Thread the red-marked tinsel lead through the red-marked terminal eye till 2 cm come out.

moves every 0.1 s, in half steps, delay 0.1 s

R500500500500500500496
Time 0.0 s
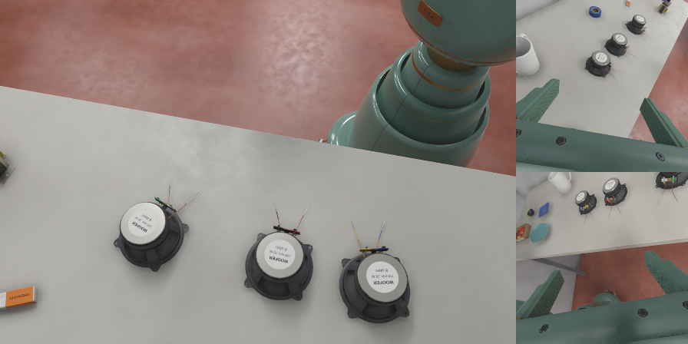C561 R505605391525563427406533496110e497614488 L593600301424563485477496597110e682613336

R500498496501500497500 L495502503
R499496489500502496491 L487508504500500500497
R495496476501504488500 L470518506497502499500
R492494461502506481486 L450530511497502499497
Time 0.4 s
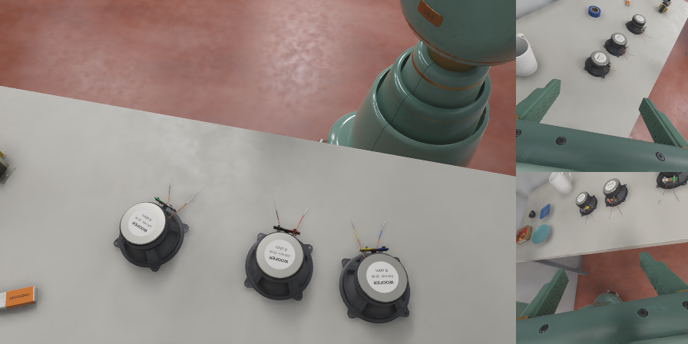C561 R504605389526563427406535497097e496614487 L590601302424563485477496597107e682613336

R489496450503508474500 L434538514497502499500
R487500440503508470487 L426544516493504499497
R488504435503508470500 L420548519490508498500
R489512436505508469486 L417548520490510498496
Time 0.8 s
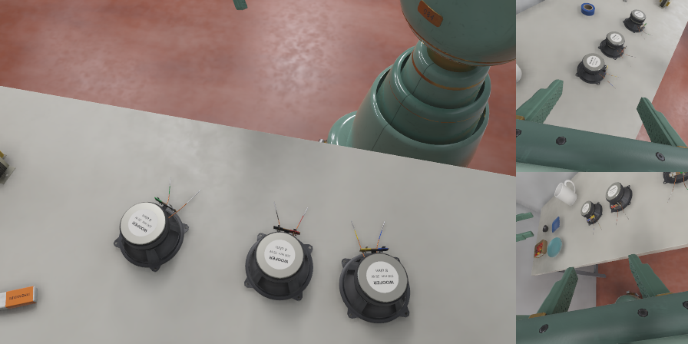C561 R502604378535559427416554503070e496614476 L575610305424563484480500598101e678612330

R487522435507510468500 L414548519488510497500
R486532434507510468487 L412548520484514494496e445464431
R487538435506508471500 L417542520481516493500e436458431
R487542440507506472500 L427532515480516492500e430470443
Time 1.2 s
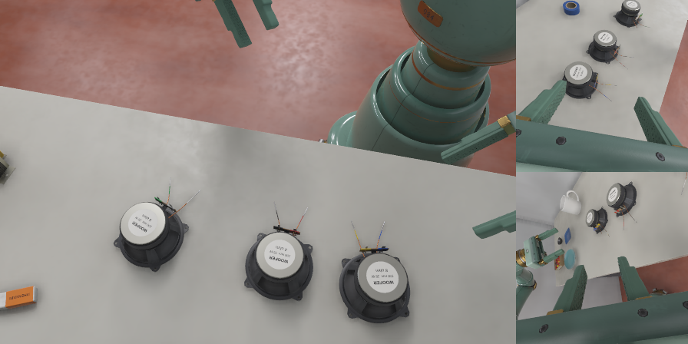C561 R499610363544553428431572511043e498616463 L556621309426565485490511599093e669605316

R488546443507506472488 L434522514480518490496e419506461
R488552443507508472500 L435514513480522490500e415530476
R488558443509506473489 L438510514479524488497
R489564445509506473500 L444504514476524487500
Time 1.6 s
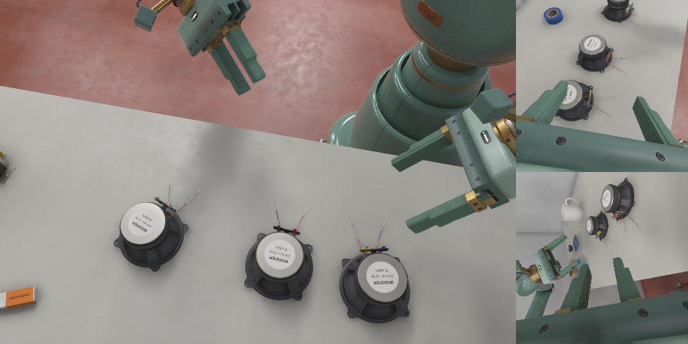C561 R496620350552547428449584518020e502616451 L542626312429569485505526596086e652605307

R490562452508506476494 L449500514476524487497
R492554460507504481500 L455500513478526486500
R491544469505504487497 L461500510479526484500
R494532478505502491500 L464502508479526484500
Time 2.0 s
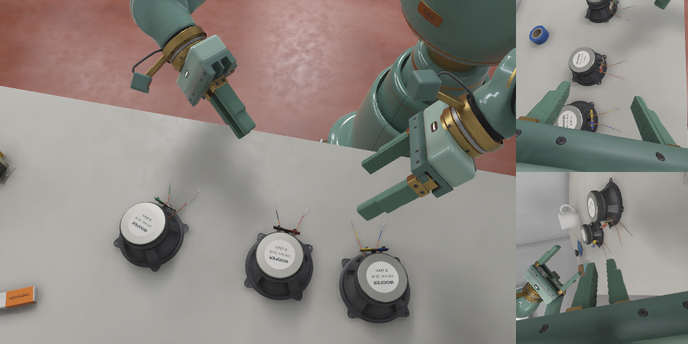C561 R494633340558542430465590524011e506611438 L531627315434574486527541587083e635608304

R497518488503502496500 L469502509479526484495
R499506494502502499500 L473502509481526483500
L477504507483526484500
L478504506483526484500
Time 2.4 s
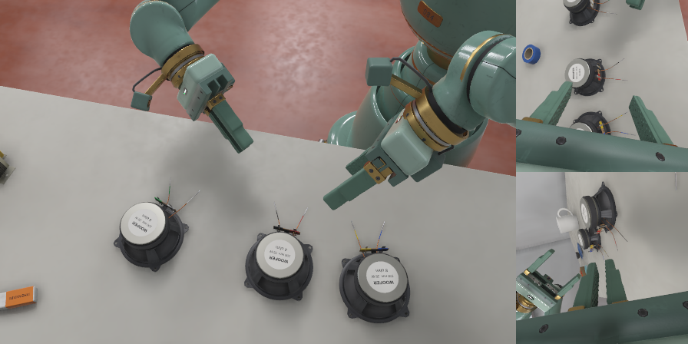C561 R494637338559541430468591526011e507606432 L524628316442580486549548573078e623605303

L481504507483526484496
L483504506485526483500
L485506505485528483500
L487508504485530483500
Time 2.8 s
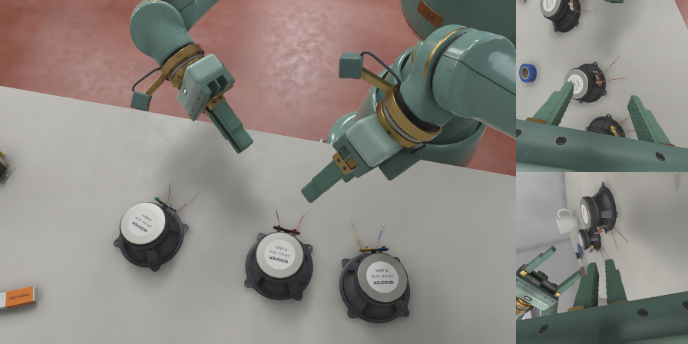C561 R494637338558541430468591527011e507606432 L519630317450585487568548555074e614601302

L489508505487530482496
L491508504487528482500
L493508503489528481500
L495510503489528483500
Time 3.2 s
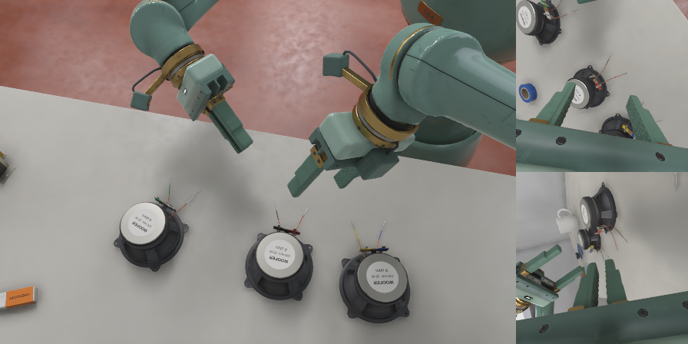C561 R494637338558541430468591527011e507606432 L517632318459591488584542533070e607597302

L495510503489528483497
L496512502491530482500
L496512502493530481500
L497514504493530481500
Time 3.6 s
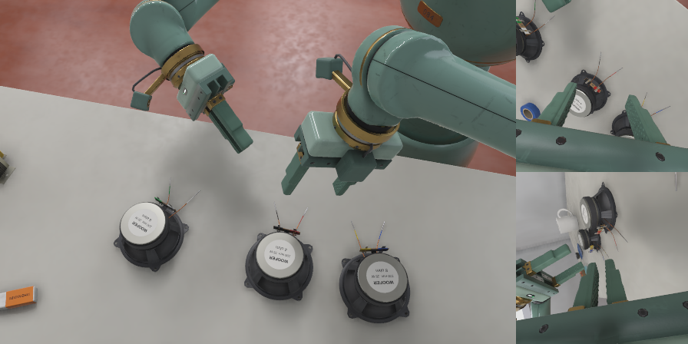C561 R494637338558541430468591527011e507606432 L516635318470595489594531510067e602593303

L499516503493530481496
L501516502495530480500
L501518502498532481500e474494510
L503518501498530481500
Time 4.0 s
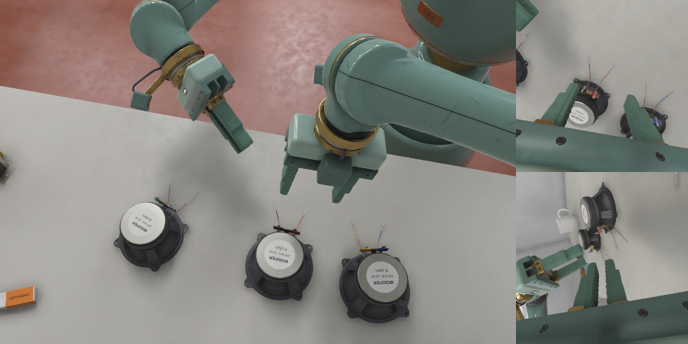C561 R494637338558541430468591527011e507606432 L515638318482598491598517487063e596589304

L504518503498528481497
R501500502 L503516501497526484500
L503514501498522487500
L503510501500516491500
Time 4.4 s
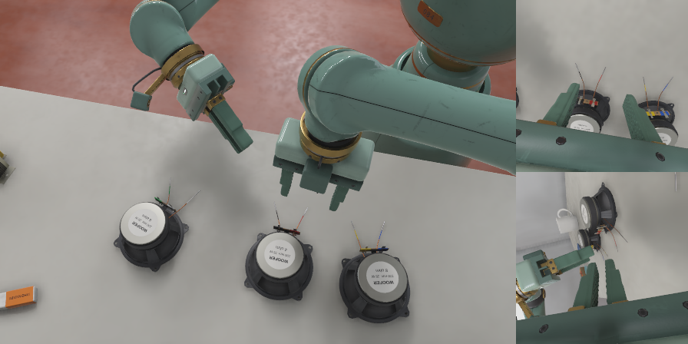C561 R494637338558541430468591527011e507606432 L516643318494599492594503466060e590588306

L501504502500508496500
hold
hold
L502498499500500500500
hold
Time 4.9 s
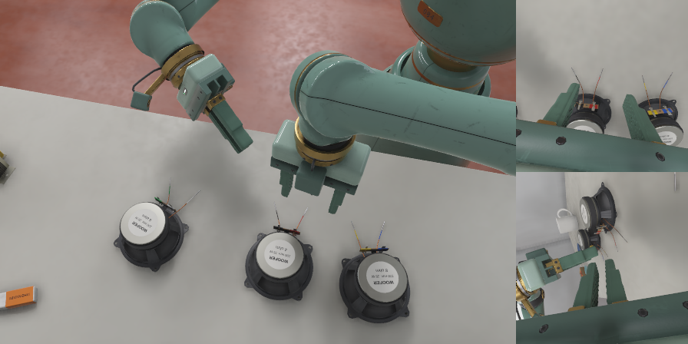C561 R494637338558541430468591527011e507606432 L516644319496600492592500461060e589587307

hold
hold
R501496502
hold
hold
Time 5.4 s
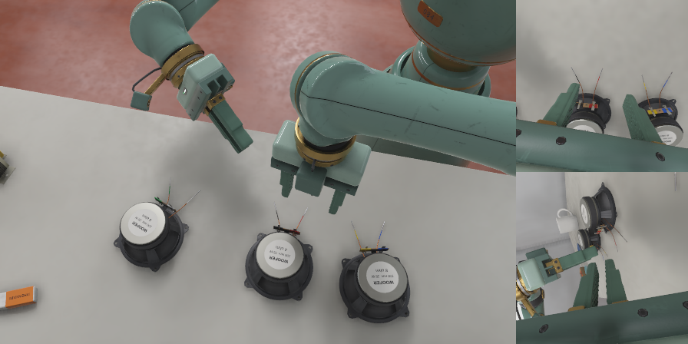C561 R494637338558541430468591527011e507606432 L516644318496600492592500461060e589587307

L498506501500502500460
L498514501500504500460
L497526499500506500470
L496534500500508500500
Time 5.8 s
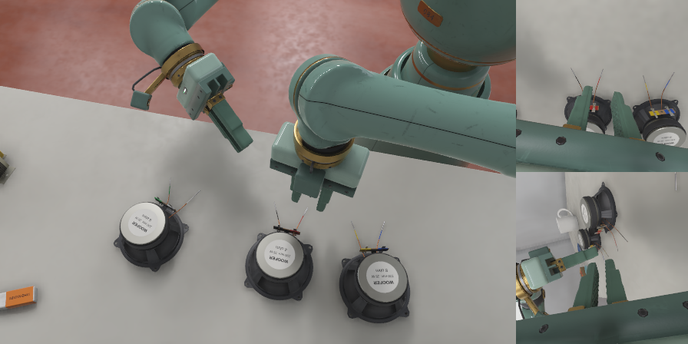C561 R494636338558541430468591527011e507606432 L516645318496600492591500460020e589588307

L494538501500510500500
L494538501498510501500
L496530500498508501500
L499518498
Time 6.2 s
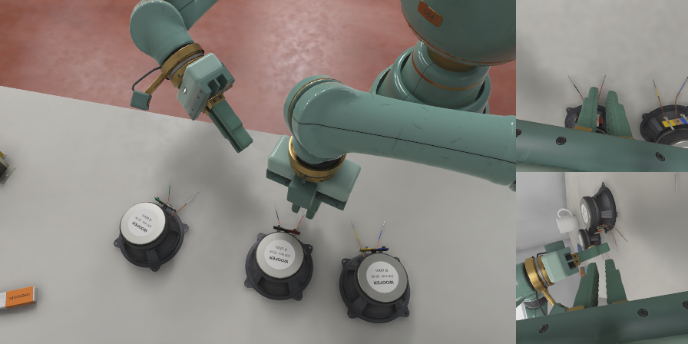C561 R494636338558541430468591527011e507606432 L514653318496600492589500453012e587592309

L500506500501502502500
L501502502
L501500502500500500500
hold
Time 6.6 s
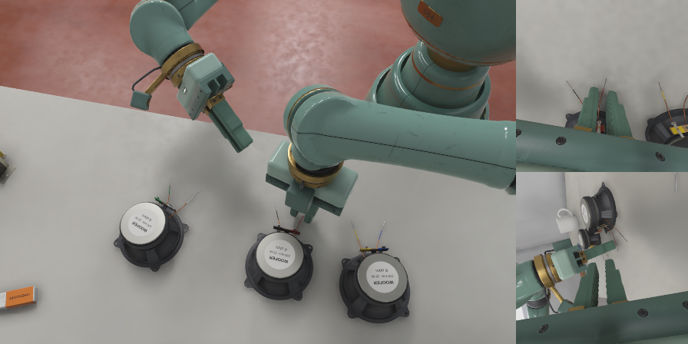C561 R494636338558541430468591527011e507606432 L514656318495600493587500451012e588593309

hold
L501500502
L502502504
L503504501
L502504499
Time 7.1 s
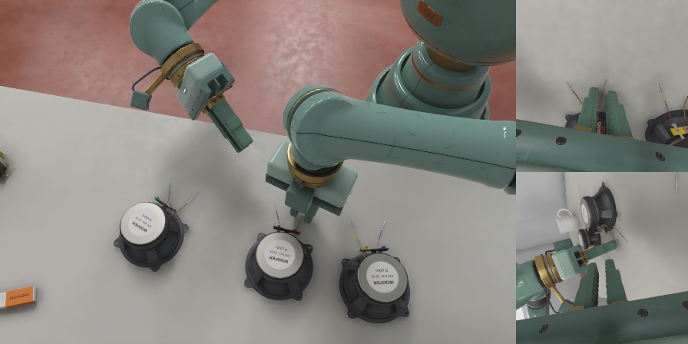C561 R494636338558541430468591527011e507606432 L514656318496600492588500452012e587593310

hold
L500502500
L499502498
L499502498
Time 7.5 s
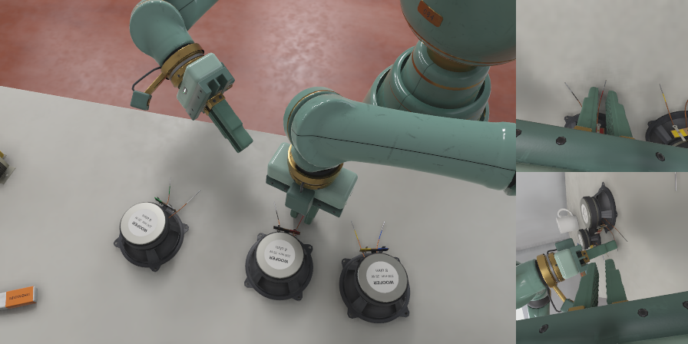C561 R494636338558541430468591527011e507606432 L514657318496600492587500452012e587594310

L502502499
L502502499
L499502498
L499502498
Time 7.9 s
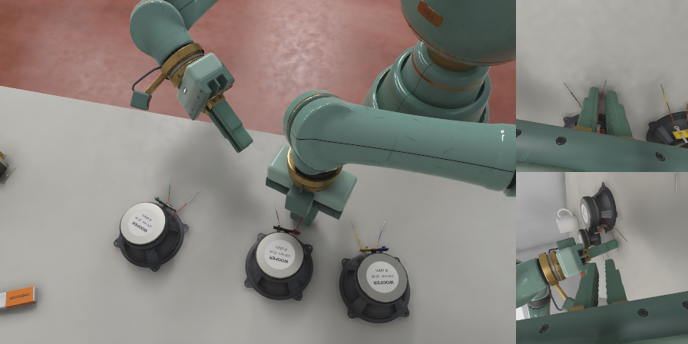C561 R494636338558541430468591527011e507606432 L514658318496600492587500452012e587594310

L499502498
L501502497
L500502500
L500504500
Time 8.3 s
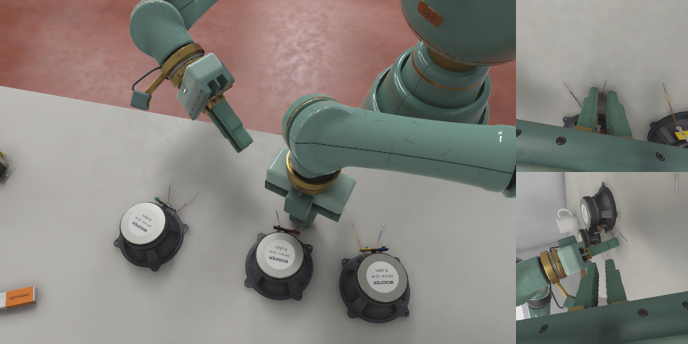C561 R494636338558541430468591527011e507606432 L514659317496600492588500452012e587594310

L501498502
hold
hold
hold
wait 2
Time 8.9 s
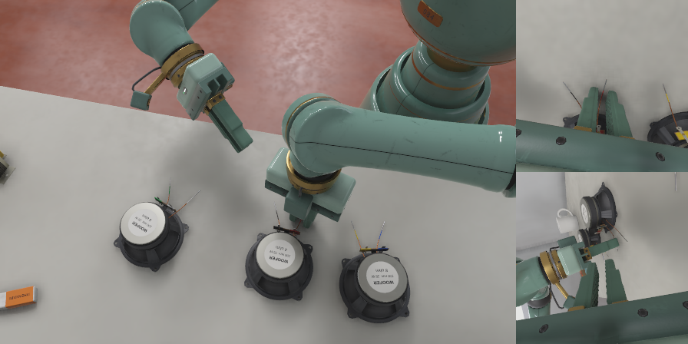C561 R494636338558541430468591527011e507606432 L514659317496600492587500452012e587594310

L500500500500500500494
hold
hold
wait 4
L501500502500500500510
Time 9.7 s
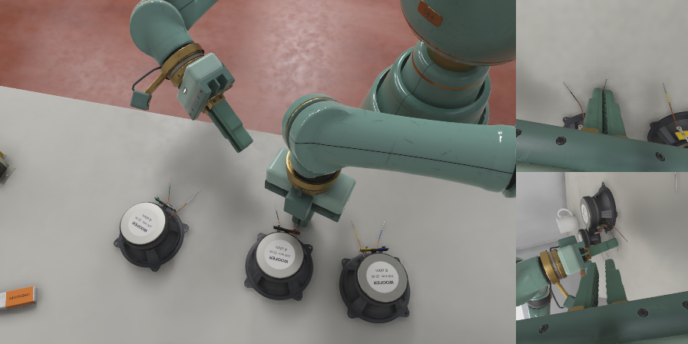C561 R494636338558541430468591527011e507606432 L514659317496600492587500452003e587594310

hold
hold
hold
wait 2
L502500499500500500494
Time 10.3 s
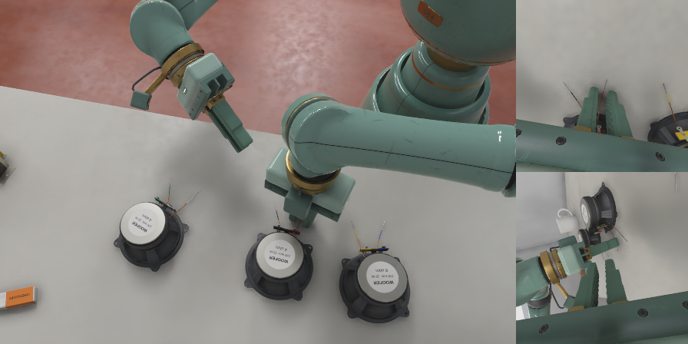C561 R494636338558541430468591527011e507606432 L514659317496600492587500452013e587594310

hold
hold
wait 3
L501500502500500500510
hold
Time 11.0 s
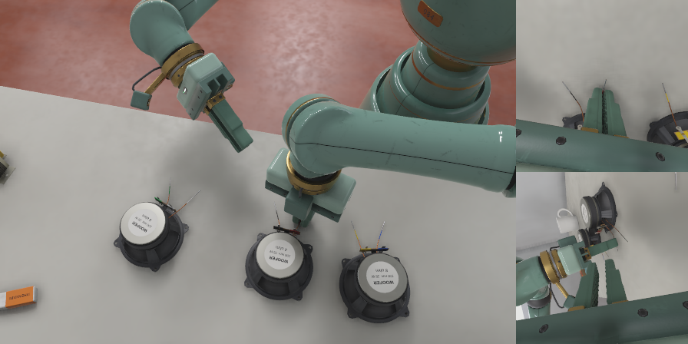C561 R494636338558541430468591527011e507606432 L514659317496600492587500452003e587594310

hold
hold
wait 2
L500500500500500500493
hold
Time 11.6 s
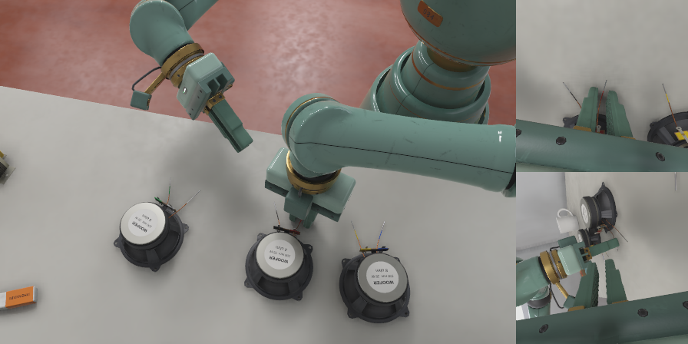C561 R494636338558541430468591527011e507606432 L514659317496600492587500452013e587594310

hold
hold
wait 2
L502498499501490502500
L501494497500480500500
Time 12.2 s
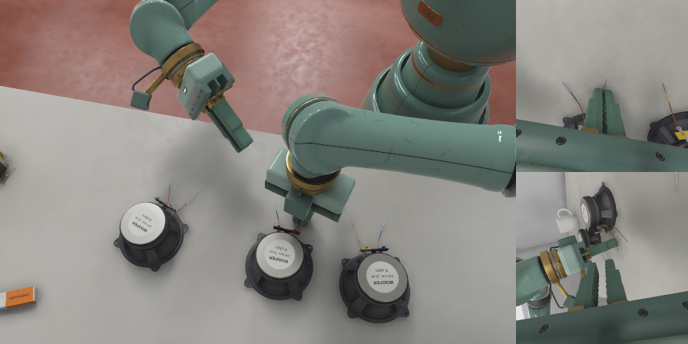C561 R494636338558541430468591527011e507606432 L514659317496600493588500452002e587594310

L503492496500472500500
L503490496502468499500
L502492495502466499500
L502492495502466499500
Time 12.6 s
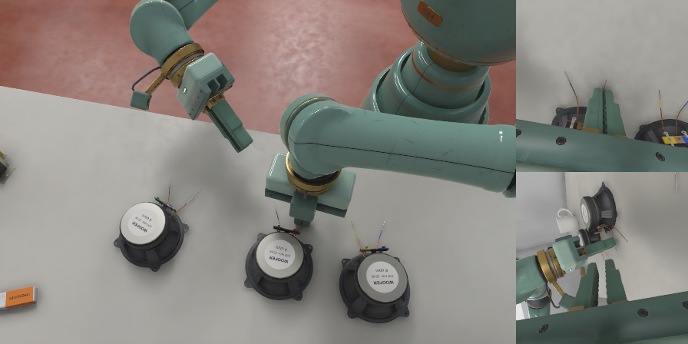C561 R494636338558541430468591527011e507606432 L514657316498600493596500472002e587594310

L503494496502464499500
L503494496502464499500
L503494496500466500500
L502494495500466500500
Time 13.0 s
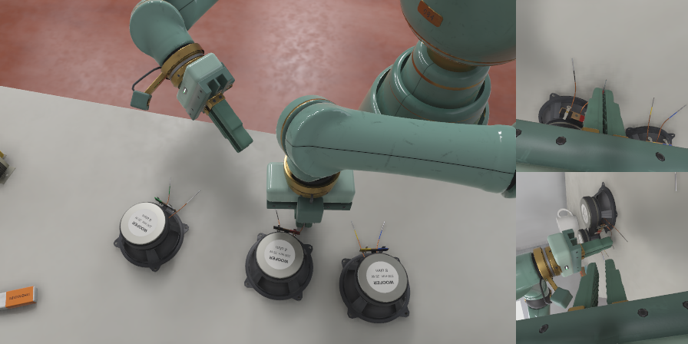C561 R494636338558541430468591527011e507606432 L515656315500600494600500499002e586594310

L505494496503466501500
L503494496503466501500
L503496496502466499500
L504496498502466499500
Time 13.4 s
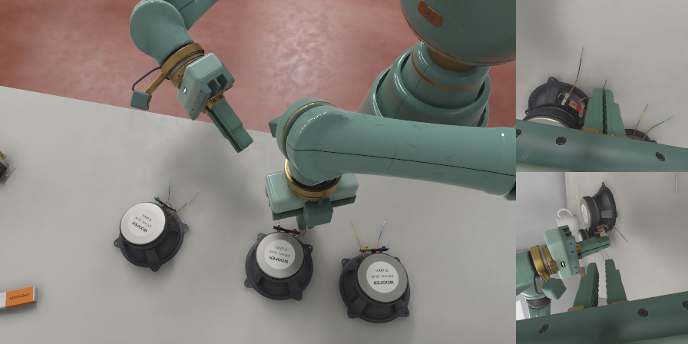C561 R494636338558541430468591527011e507606432 L515655314501600495597500525002e587595310

L504496498500464500500
L503496496500464500500
L504496498503466501500
L504496498503466501500
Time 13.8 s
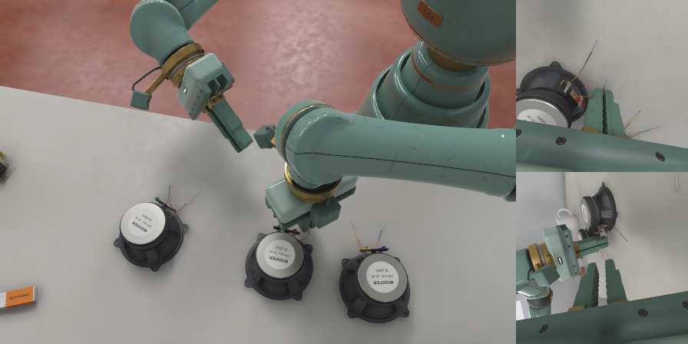C561 R494636338558541430468591527011e507606432 L516655313502600496587500550002e587595311

L504498498500464500500
L502498499500464500500
L502496499501466502500
L502496499501466502500e505496496
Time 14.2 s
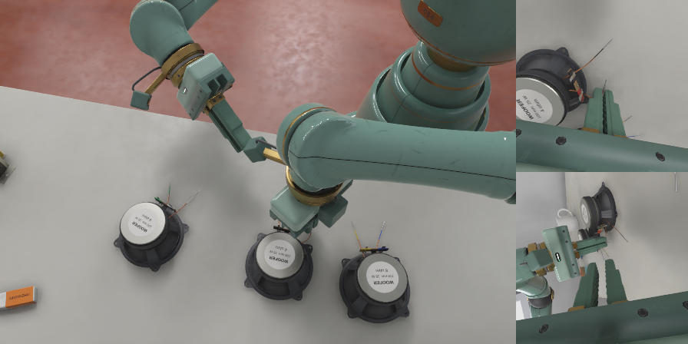C561 R494636338558541430468591527011e507606432 L516654313502600498570500571002e587596311

L504498500501464502500
L503498501501466502500
L502498499501468502500
L502500499500466500500
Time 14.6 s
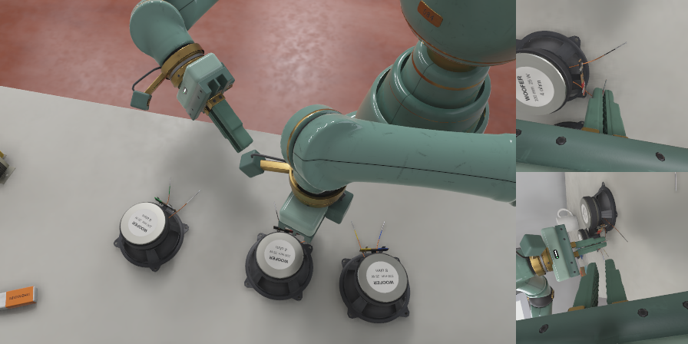C561 R494636338558541430468591527011e507606432 L516654313501600499549500587002e588596310

L502500499500466500500
L501500502501466502500e503496496
L501498502501464502500
L502498499500464500500
